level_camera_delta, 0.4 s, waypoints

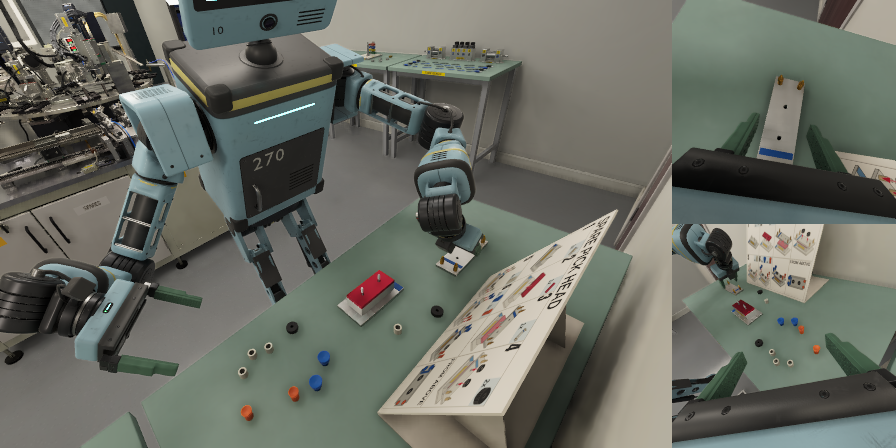R -281 413 293, 87 49 5, 6 0 -100, 110. L 263 526 582, 45 79 43, 69 0 -72, 67. Base. Camera 1424, -5 60 80, 100 9 0

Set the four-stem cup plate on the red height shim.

R500500500 L510523510500501500507 B500500500
